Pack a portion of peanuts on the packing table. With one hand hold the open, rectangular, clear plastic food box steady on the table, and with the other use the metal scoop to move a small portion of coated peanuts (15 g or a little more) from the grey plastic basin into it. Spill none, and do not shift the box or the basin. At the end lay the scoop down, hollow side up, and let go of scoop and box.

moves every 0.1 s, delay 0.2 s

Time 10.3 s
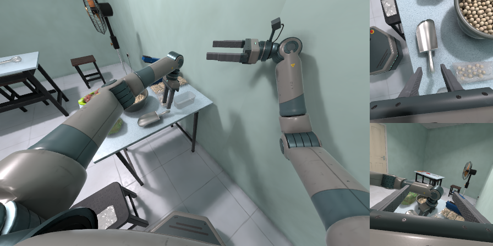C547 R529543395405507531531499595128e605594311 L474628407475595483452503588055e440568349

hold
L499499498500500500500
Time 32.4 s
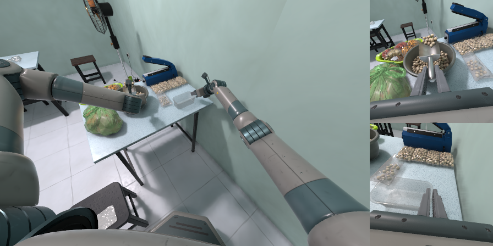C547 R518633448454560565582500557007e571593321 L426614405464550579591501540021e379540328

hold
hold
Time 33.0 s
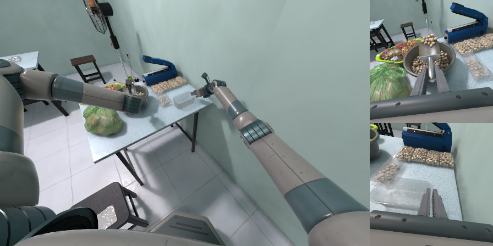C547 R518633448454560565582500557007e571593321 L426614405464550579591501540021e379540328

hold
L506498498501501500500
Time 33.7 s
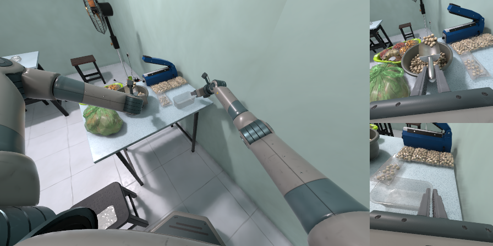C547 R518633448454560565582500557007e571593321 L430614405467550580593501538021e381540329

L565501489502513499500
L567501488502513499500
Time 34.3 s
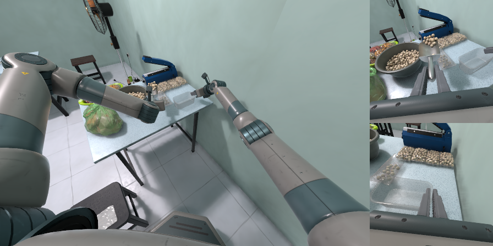C547 R517634448454560565582500557007e571593321 L459615400485548586598498518021e396542339

Re496497501 L560514497499514500500e534509514
L559516500498513499500e534510513
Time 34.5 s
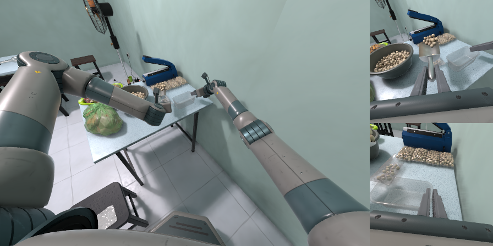C547 R517633448454560565582500557007e571593321 L470616399492547588599497511021e402543342

L555516500497513499500e531508511
Re496497501 L550516500495512498500
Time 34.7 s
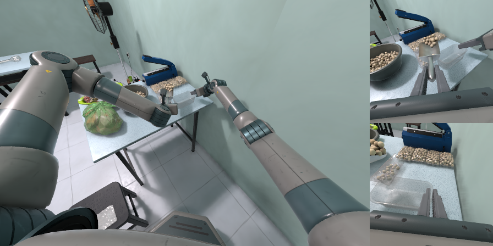C547 R517632448454560565582500557007e571593321 L481618398499548588600497502021e408543344

L540507500492509495500
L530501499488506492500
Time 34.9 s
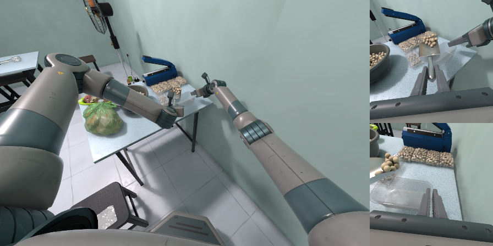C547 R517634448454560565582500557007e571593321 L490622399506550586600497495021e413546346

L519490500485502488500e488486496
L510484500483500485500e481481493
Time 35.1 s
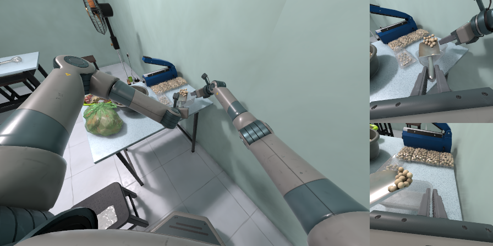C547 R517634448454560565582500557007e570593321 L498625399512553584599495489021e416547347

L505481501483497483500
L503481501483496482500
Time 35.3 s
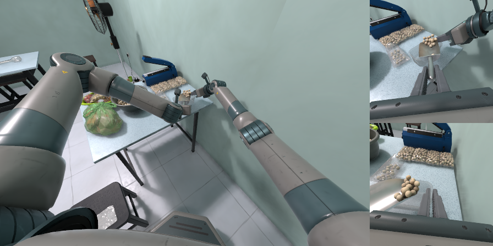C547 R517633448454560565582500557007e571593321 L502624399517560578599488488021e415544347

L502483502485494481500
L502484503486493480500
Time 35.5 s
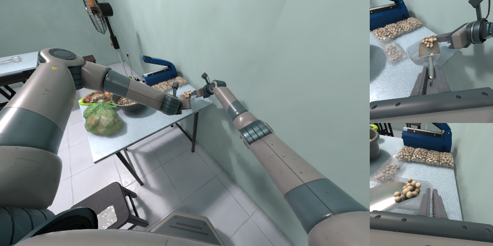C547 R517634448454560565582500557007e571593321 L503621399522566572597477491021e411541345

L501486504487492479500e479504491
L502486504487491478500
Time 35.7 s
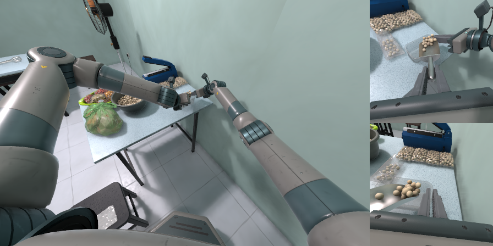C547 R517634448454560565582500557007e571593321 L503619400527570566594466497021e407540344

L501487505487491478500
L502487504488490479500
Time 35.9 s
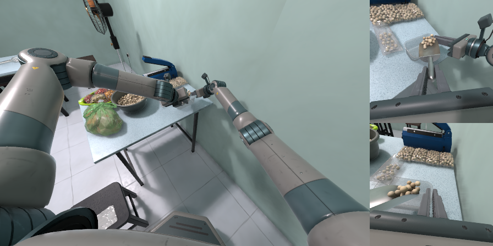C547 R517634448454560565582500557007e571593321 L503617400531572562591458503021e403540342

L500489505489489479500e482514492
L500491506491488479500e485516493
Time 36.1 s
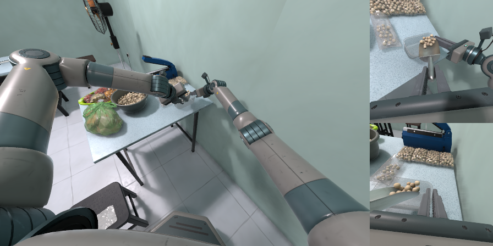C547 R517633448454560565582500557007e571593321 L504614401539572557582445513021e399540340

L499493507491487479500
L499494507492487479500
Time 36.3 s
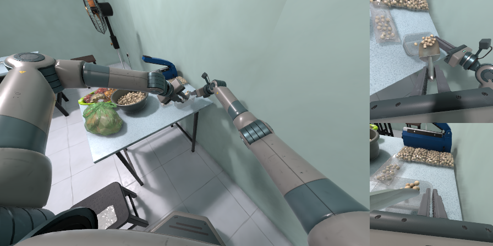C547 R517633448454560565582500557007e571593321 L504612402544571555574436523021e396542339

L499494507492487479500
L499494507493486479500
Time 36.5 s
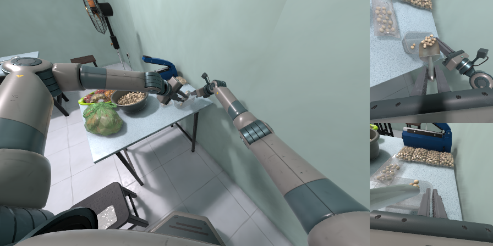C547 R517633448454560565582500557007e571593321 L504611403548569554566431529021e393545338

L499494506493486478500
L499494505494486478500
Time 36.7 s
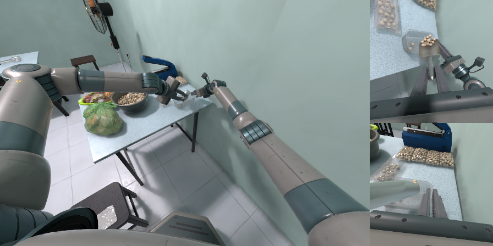C547 R517633448454560565582500557007e571593321 L503610405553565555552424540021e391549336

L499494504495485479500e491547488
L499495504496485479500e494557486
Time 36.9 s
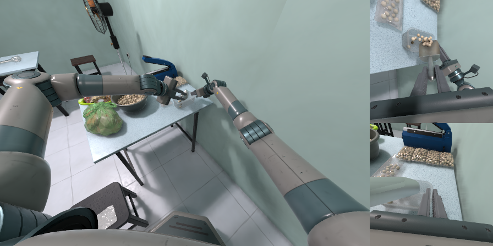C547 R517633448454560565582500557007e571593321 L503610406556561556538421548021e388554335

L499495503496484479500e499565484
L499495503497484479500e502568481
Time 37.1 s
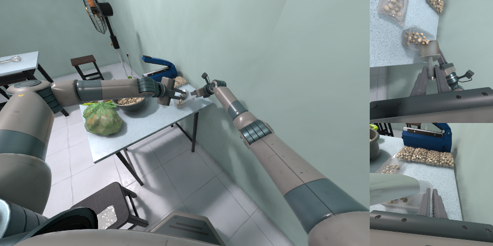C547 R518633448454560565582500557007e571593321 L503609407559555559523419553021e386561333

L499495502497484479500e507568480
L498495502497485480500e512566479
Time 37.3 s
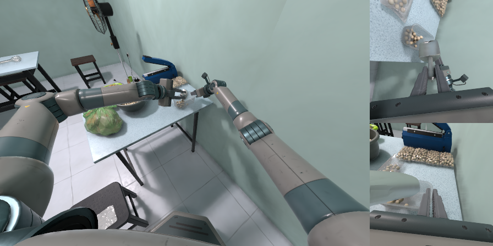C547 R517633448454560565582500557007e571593321 L503608408559550563508418557021e385571330

L498492502498487483500e514558481
L498489502498490487500e515546485
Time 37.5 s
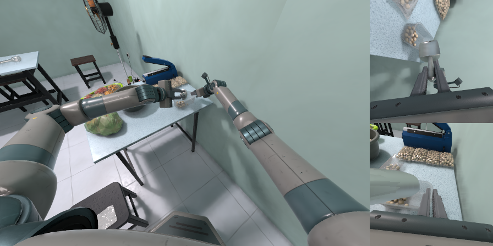C547 R518633448454560565582500557007e571593321 L503607408559544567493420559021e386583327

L499487501499493492500e514531491
L500487500500496495500e511518496
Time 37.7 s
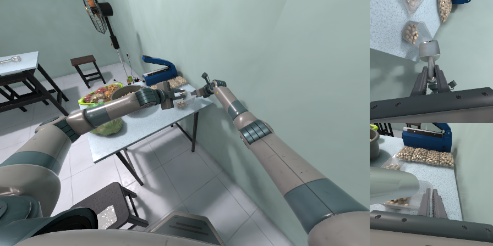C547 R517633448454560565582500557007e571593321 L502607409558540571480422560021e388593323

L501488499e508511498
L501491499e507508499
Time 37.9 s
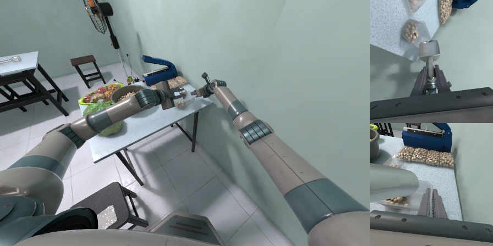C547 R518633448454560565582500557007e571593321 L502605409557537573472425560021e390599321

Le505505500
hold
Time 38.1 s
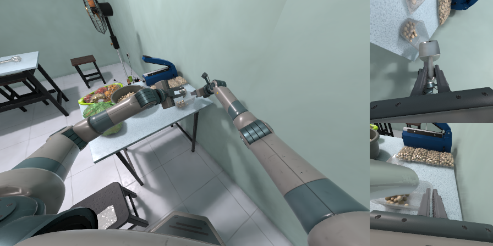C547 R517633448454560565582500557007e571593321 L501603410556536574470425559021e391601321

hold
hold
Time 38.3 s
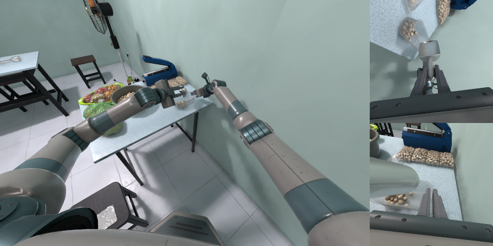C547 R517633448454560565582500557007e571593321 L502602410556536574470425559021e392602321

hold
hold
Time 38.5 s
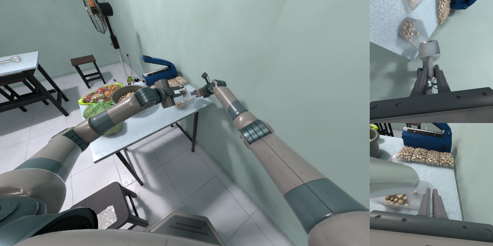C547 R517633448454560565582500557007e571593321 L502602410556536574470425559021e392602320

hold
hold
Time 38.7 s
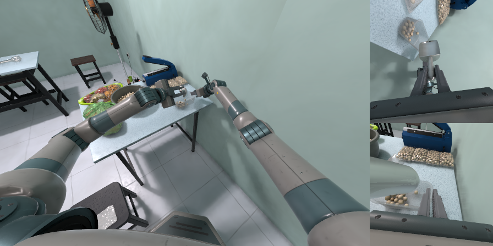C547 R517633448454560565582500557007e571593321 L502602410556536574470425559021e392602321

L500498497501501502500e501500500
L499498495502503505500e501499500
L498497492504507511500e500499500
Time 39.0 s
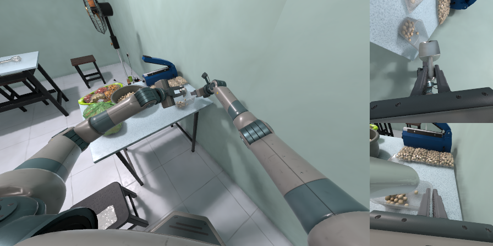C547 R517633448454560565582500557008e571593321 L502602410556536574470425559021e392602321

L496497489505510516500e498496501
L495496485507513522500e493485505
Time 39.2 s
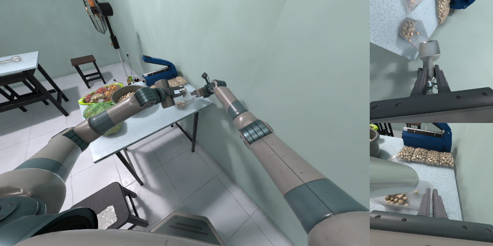C547 R517633448454560565582500557008e571593321 L501602409556536574471424559021e392602320

L494496483508515525500
L494496482509515527500
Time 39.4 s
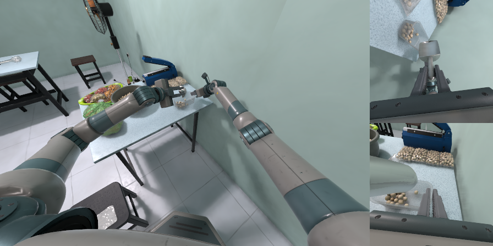C547 R517633448454560565582500557008e571593321 L501602408557539572482421558021e392602320

L492498483509515528500
L492501483508511529500
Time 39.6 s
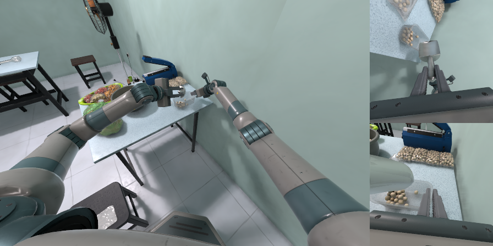C547 R517633448454560565582500557008e571593321 L500601405557544569498417555021e390598321

L491505484507507530500e503472516
L491510485506502531500
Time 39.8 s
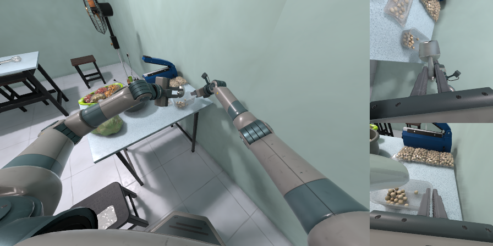C547 R518633448454560565582500557008e571593321 L499601403556548567512415551021e388593323

L490513486506498532500e520478523
L489515486506496532500e527482524
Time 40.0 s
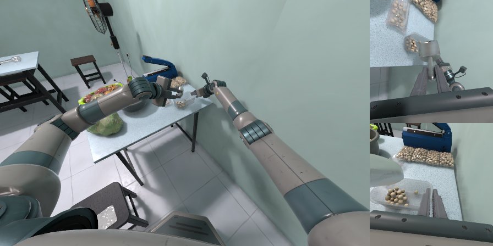C547 R518633448454560565582500557008e571593321 L497601400551554566530416546021e388588325

L488515487506494532500e532486524
L487516487506493532500e537492523
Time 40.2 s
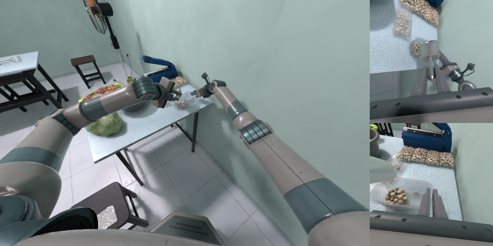C547 R517633448454560565582500557008e571593321 L495604397538562569549423542021e390584329

L488517488505492531500e542495522
L487521491503489530500e545489524
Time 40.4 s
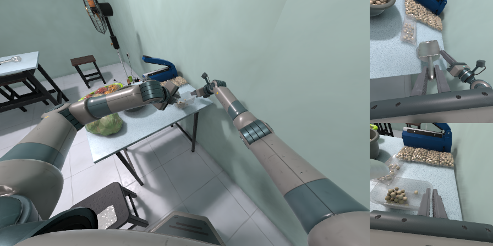C547 R517633448454560565582500557008e571593321 L493607395524565572561432541021e395581333

L487525495501486528500e549482525
L485530499499482526500e555477525
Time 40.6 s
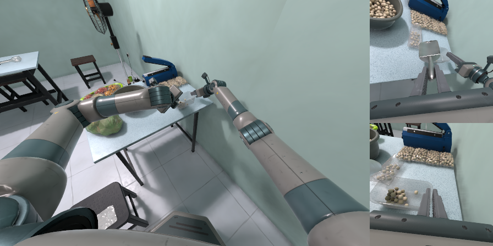C547 R517633448454560565582500557008e571593321 L490610393509566575571443542021e401580337

L485533502498479524500e558480522
L484535504497477523500e560485518
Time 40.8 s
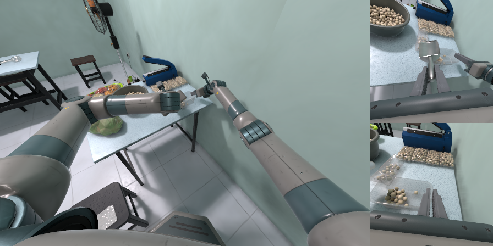C547 R517633448454560565582500557008e571593321 L488614392492565575576455547021e409577341

L485536503497477522500e563486515
L487535502497480519500e559488511
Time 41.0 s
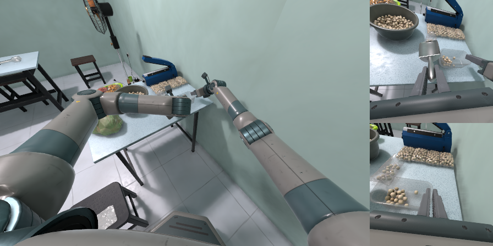C547 R517633448454560565582500557008e571593321 L485620393474563573576467556021e418574345

L490532501498484515500e550491507
L493528501499489509500e536496503
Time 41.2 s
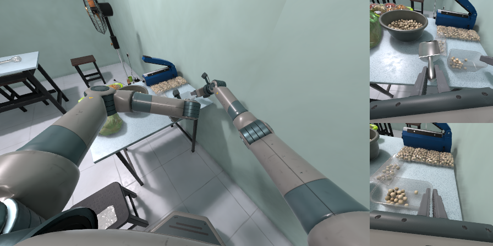C547 R517633448454560565582500557008e571593321 L482627394456560566571478567021e429572347

L497525500499494505500e526498501
L499519499e517496501
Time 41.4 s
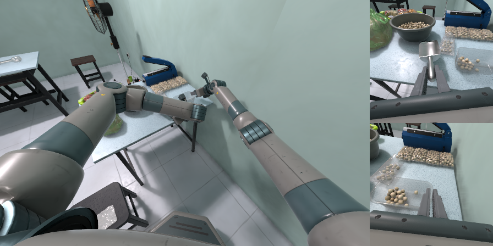C547 R517633448454560565582500557008e571593321 L480633394443556560565486575021e438569349

L500514499e512496501
L500508499e509495501
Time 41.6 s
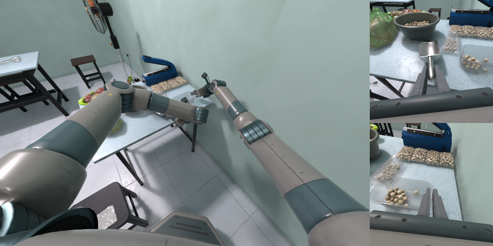C547 R517633448454560565582500557008e571593321 L479638394438554557562489578021e443569349

L500504499e507495501
Le506495501
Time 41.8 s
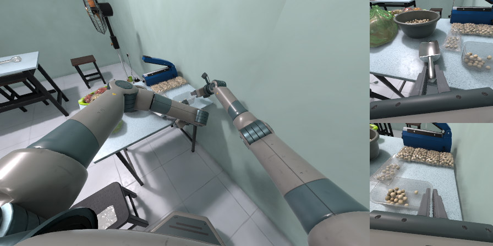C547 R517633448454560565582500557008e571593321 L479641394437554557562490578021e445568349

hold
hold
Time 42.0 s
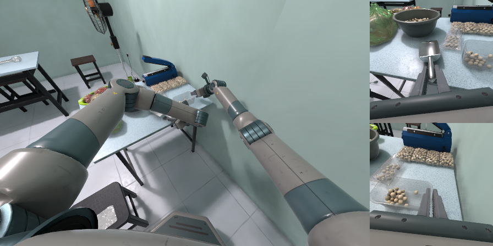C547 R517633448454560565582500557008e571593321 L479642394437554556562490578021e446567350

hold
hold
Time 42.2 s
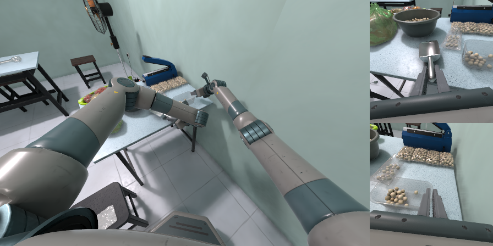C547 R517633448454560565582500557008e571593321 L479642394437554556562490578021e447566350

hold
L500499499
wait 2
R500498498500500500532 L500500500500500500539
hold
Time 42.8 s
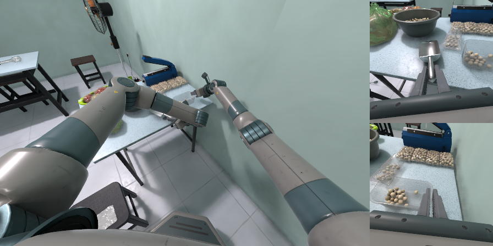C547 R517633448454560565582500557008e571593321 L479642394437554556562490578021e447566350

hold
hold
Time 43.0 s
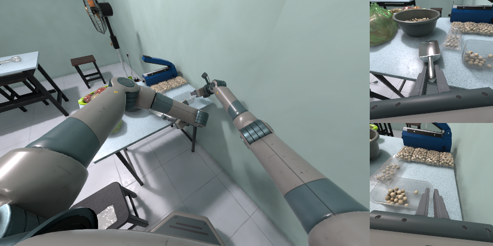C547 R517633448454560565582500557028e571593321 L479642394437554556562490578026e447566350

R501497498 L500497498
R502493496 L502494497e504493501
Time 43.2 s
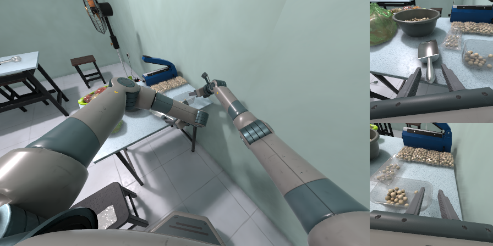C547 R517633448454560565582501557040e571593321 L479642395437554556562490578060e447566350

R504487493 L505488495e508486502
R506480489 L508480492e509481502
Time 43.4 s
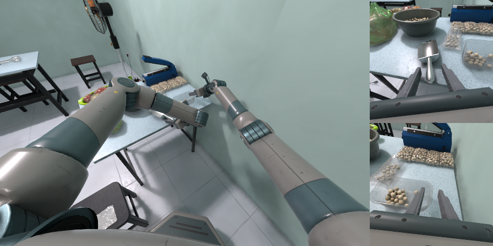C547 R517633448454560565582501557040e571593321 L479642395437554556562490578060e447566350

R510471486 L512471488e510479502
R512463482 L515463484e514470502
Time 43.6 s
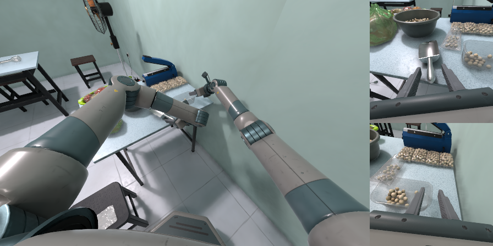C547 R518631447454560565582500557040e572593321 L480641394437554557562490578060e448564350

R513458480 L519458482e522457502
R514453478e517501499 L521455481e527447499
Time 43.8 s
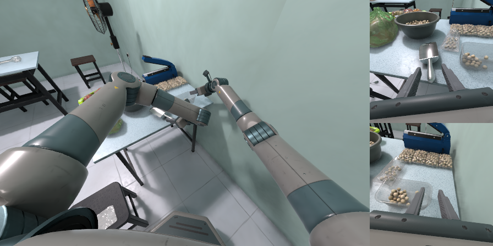C547 R519628445454560565582500557040e576595320 L481637392437554557562490578060e449560350

R513456480e523494498 L518459483e527450497
R510465484 L514468486e521461496
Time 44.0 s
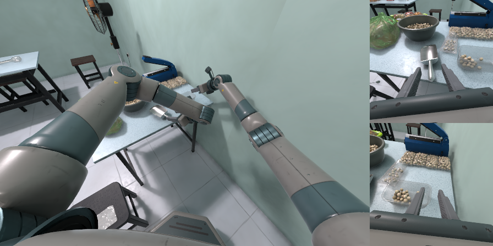C547 R521621442454560565582500557040e581595319 L485630390438554557562490578060e452554351

R507478490 L508480491e512477497
Le508489498
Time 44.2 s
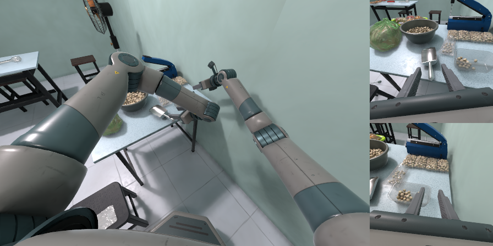C547 R523613439454560565582500557040e584595318 L488622387438554557562490578060e456544351

R500495497
hold
